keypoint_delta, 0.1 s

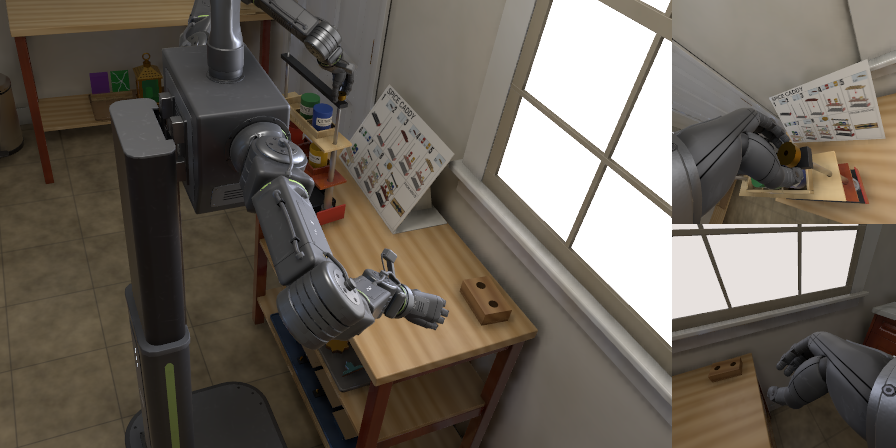R 283 938 925, 20 71 68, 96 0 -28, 24, tips 13 21 104, 18 58 106, 3 58 105, -11 58 103, -23 60 91. L 99 818 1542, 1 100 0, -51 0 -86, 37, tips 13 -14 104, 17 -64 106, 3 -64 105, -11 -64 102, -23 -66 92. Base. Camera 1240, 7 63 77, 99 -11 0

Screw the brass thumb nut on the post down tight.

R500500500 L500501499502499494499499507t500500500i500500500m500500500r500500500l500500500 B500500500
